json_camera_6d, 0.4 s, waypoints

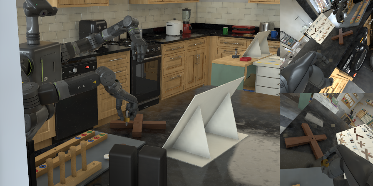R -59 103 1669, -1 96 26, 85 -13 51, 20, tips 15 31 124, 24 65 125, 7 67 125, -10 43 56, -22 42 51. L -15 -194 2208, -1 97 25, -49 -22 84, 49, tips 15 -15 124, 24 -79 125, 7 -79 126, -10 -40 66, -21 -39 59. Camera 625, 1 -97 -25
{"right": {"position": [-0.059, 0.103, 1.669], "rotation": [-0.528, -0.227, 0.818, 0.849, -0.135, 0.511], "gripper": 0.020, "thumb": [0.015, 0.031, 0.124], "index": [0.024, 0.065, 0.125], "middle": [0.007, 0.067, 0.125], "ring": [-0.010, 0.043, 0.056], "little": [-0.022, 0.042, 0.051]}, "left": {"position": [-0.015, -0.194, 2.208], "rotation": [-0.873, 0.115, -0.474, -0.488, -0.220, 0.845], "gripper": 0.049, "thumb": [0.015, -0.015, 0.124], "index": [0.024, -0.079, 0.125], "middle": [0.007, -0.079, 0.126], "ring": [-0.010, -0.040, 0.066], "little": [-0.021, -0.039, 0.059]}}

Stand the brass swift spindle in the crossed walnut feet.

{"right": {"position": [-0.010, 0.074, 1.815], "rotation": [-0.528, -0.223, 0.819, 0.849, -0.143, 0.509], "gripper": 0.005, "thumb": [0.016, 0.051, 0.117], "index": [0.022, 0.056, 0.122], "middle": [0.006, 0.056, 0.121], "ring": [-0.010, 0.044, 0.055], "little": [-0.021, 0.041, 0.052]}, "left": {"position": [-0.015, -0.194, 2.209], "rotation": [-0.873, 0.114, -0.475, -0.488, -0.220, 0.845], "gripper": 0.050, "thumb": [0.015, -0.014, 0.124], "index": [0.024, -0.079, 0.125], "middle": [0.007, -0.079, 0.125], "ring": [-0.010, -0.040, 0.066], "little": [-0.021, -0.039, 0.059]}}
